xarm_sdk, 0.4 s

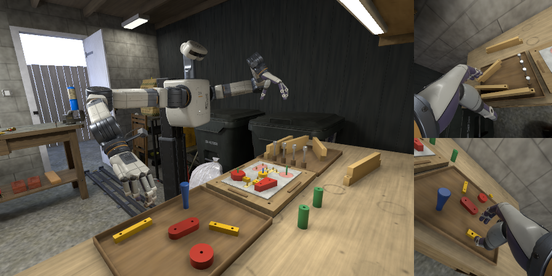R 305 -731 88, 11 -2 -99, 96 -26 11, 40, tips 15 19 124, 23 75 126, 6 74 125, -10 40 66, -22 39 60. L 528 46 314, 0 0 -100, -100 0 0, 96, tips 15 12 123, 21 -106 124, 4 -106 125, -13 -107 122, -28 -104 102. Base. Camera 695 -1107 384, -43 87 -24, 90 44 -4
right.set_servo_cartesian([304.5, -731.3, 87.6, 173.7, -0.4, 75.0])
right.set_gripper_position(358)
right.move_thumb(15.2, 19.0, 124.3)
right.move_index(23.4, 74.5, 125.7)
right.move_middle(6.4, 74.4, 125.1)
right.move_ring(-9.7, 39.9, 65.9)
right.move_little(-21.7, 38.7, 59.8)
left.set_servo_cartesian([527.6, 46.2, 313.8, -180.0, 0.0, -90.0])
left.set_gripper_position(850)
left.move_thumb(15.0, 12.0, 123.1)
left.move_index(21.1, -105.6, 124.2)
left.move_middle(4.0, -106.2, 125.3)
left.move_ring(-12.6, -106.9, 121.5)
left.move_little(-28.1, -104.4, 102.2)
base.move(0.0, 0.0, 0.0)

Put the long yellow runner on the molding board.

right.set_servo_cartesian([301.8, -751.9, 50.2, 173.2, 0.0, 70.9])
right.set_gripper_position(355)
right.move_thumb(15.2, 19.0, 124.7)
right.move_index(23.4, 73.8, 125.2)
right.move_middle(6.4, 74.7, 125.1)
right.move_little(-21.5, 38.6, 59.8)
left.set_servo_cartesian([527.6, 46.2, 314.1, -180.0, 0.0, -90.0])
